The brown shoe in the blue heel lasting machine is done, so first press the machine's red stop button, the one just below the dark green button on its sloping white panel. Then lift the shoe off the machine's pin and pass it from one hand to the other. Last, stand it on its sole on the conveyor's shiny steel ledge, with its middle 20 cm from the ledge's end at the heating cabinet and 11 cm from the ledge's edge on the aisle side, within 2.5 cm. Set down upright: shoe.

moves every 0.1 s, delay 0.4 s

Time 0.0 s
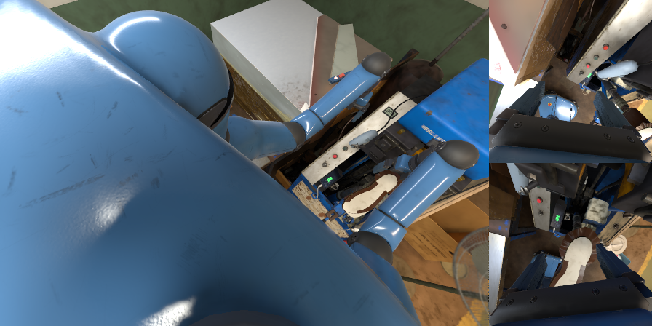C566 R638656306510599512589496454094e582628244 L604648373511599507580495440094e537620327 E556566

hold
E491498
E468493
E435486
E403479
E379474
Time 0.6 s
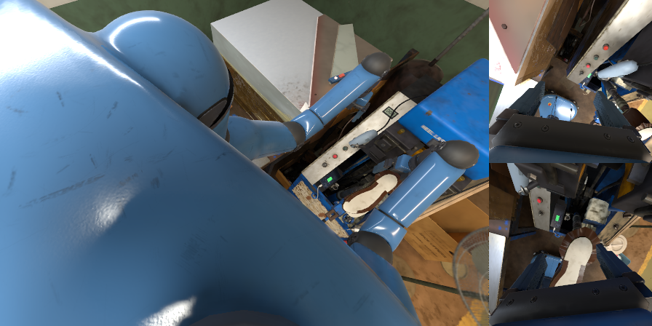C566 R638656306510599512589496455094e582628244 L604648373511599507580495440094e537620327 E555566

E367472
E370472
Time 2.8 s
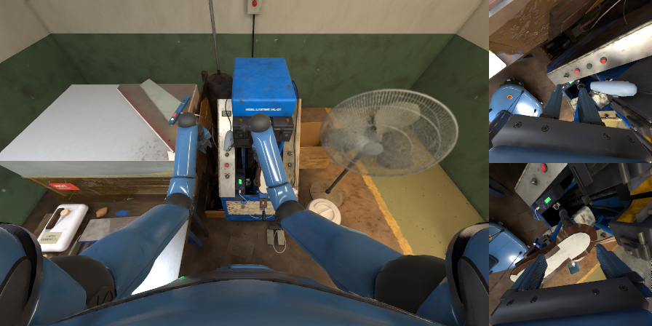C554 R523658380517595528536468587094e537636297 L454670394510596528565473571024e447634302 E500554

R503499493504469483500 L511529497506477488500
R502499493503469483500 L511529498506477487500
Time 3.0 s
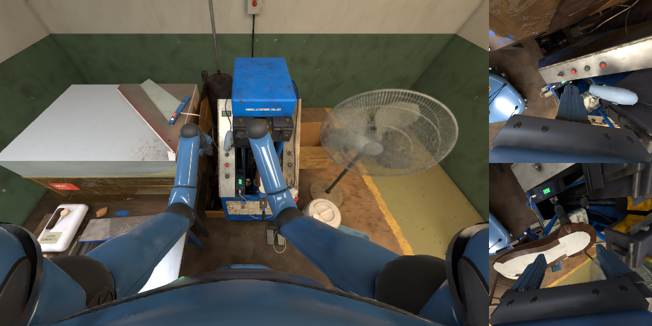C554 R524657379522591535510462592094e537639293 L456676393512593535548464580000e448639296 E500554

R502500492503470483500 L511528499507477487500
R501502492504470483500 L511528501507477487500
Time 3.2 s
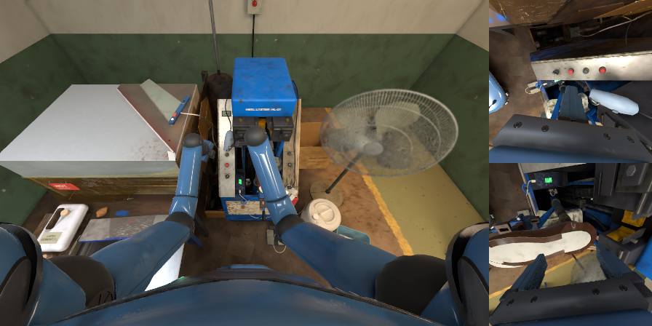C554 R525657377525587543484460590094e537642288 L458683392514590542529456585000e448643289 E500554

R501503493504470483500 L511528503507477486500
R501504493504470483500 L511527504506478486500
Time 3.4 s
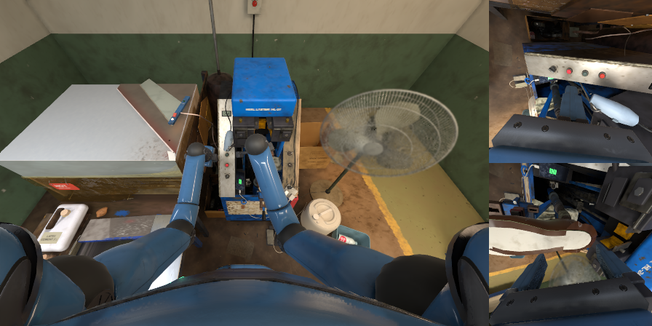C554 R526657376525582552457462582094e539645282 L461690391514586548509450586000e449645284 E500554

R501505493504470483500 L510526506506479487500
R500506493503472484500 L509523507506482488500
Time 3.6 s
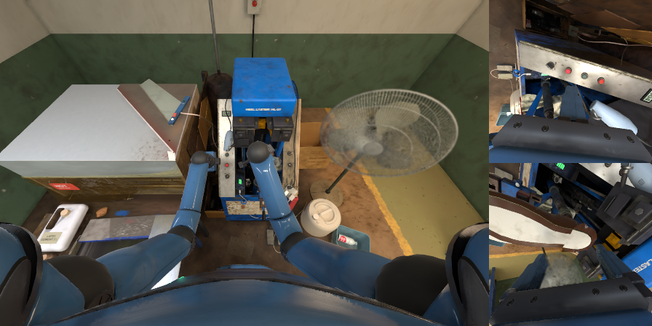C554 R526657374523577559435467568094e541648276 L463696391513582555489446583000e449647280 E500554

R499506493503475486500 L507520506505484489500
R499505494502480489500 L506516505503487491500
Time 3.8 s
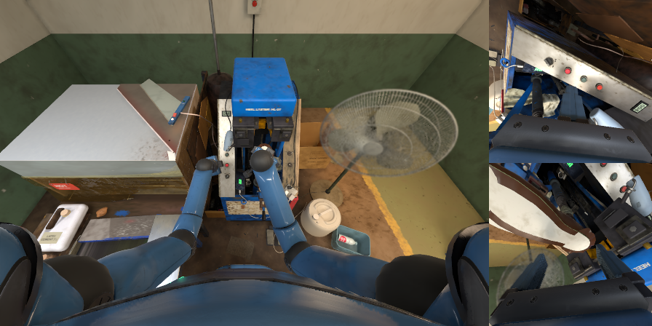C554 R526658372516572568413477545094e546651267 L466704392511577563464444575000e451648277 E500554

R500504495502485492500 L505512505503490493500
R500502497501491495500 L503506503502494496500
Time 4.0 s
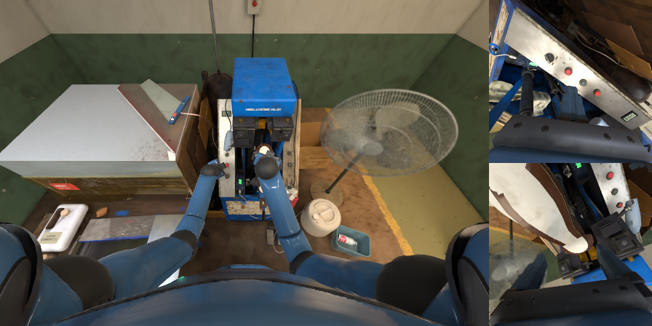C554 R526659371511569572405485529094e547652263 L468708394509574567452445568000e451648277 E500554

L501502500
hold
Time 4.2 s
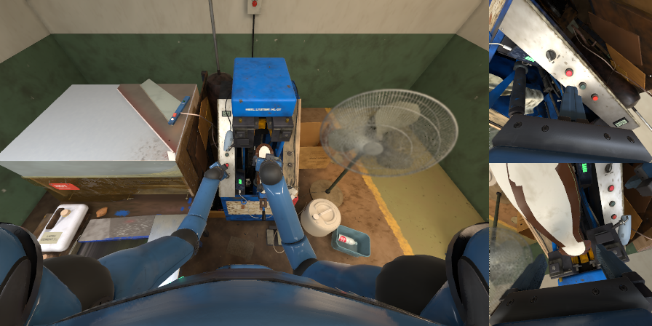C554 R526660369505567574401495511094e550653258 L469713395507571570440447560000e452648278 E500554

hold
hold
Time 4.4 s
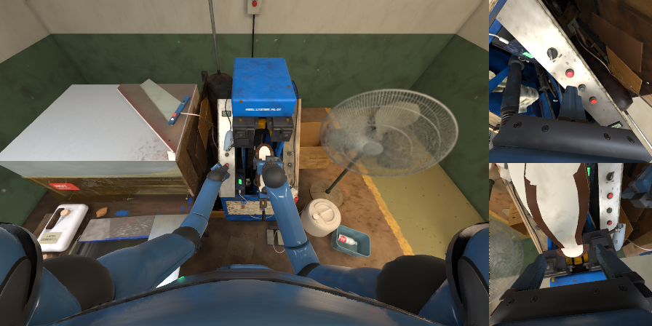C554 R526661368501566576400500501094e551653255 L470715396506569572434449555000e453647280 E500554

hold
L500499500
R500499500e499505502 Le500506498
Re498509504 Le499511496
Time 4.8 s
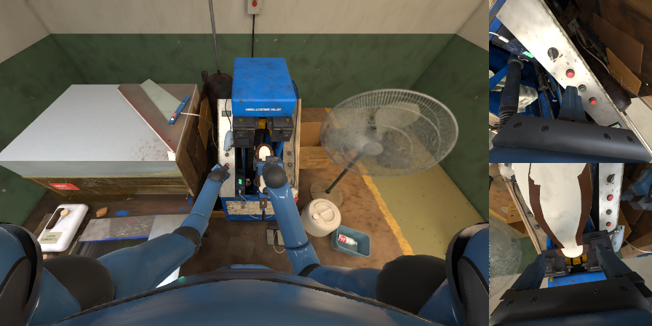C554 R526661368500566576400501500094e551653255 L471715396505569572433449554000e454647280 E500554

Re498512506 Le499515495
Re497513507 Le499516495
Re497516508 L500499500e499519495
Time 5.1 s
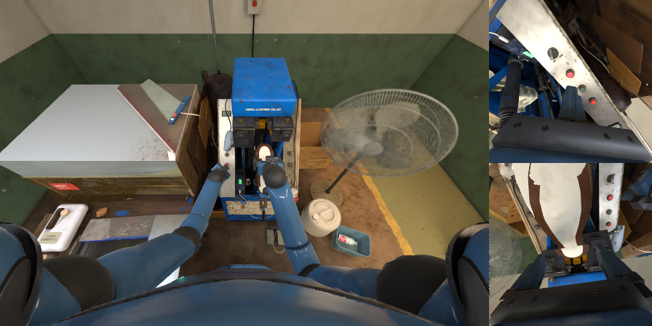C554 R526661368500566575400501500094e551653255 L471715396505569572433449554000e454647280 E500554

Re497517509 Le499520495
Re496518510 Le499521496
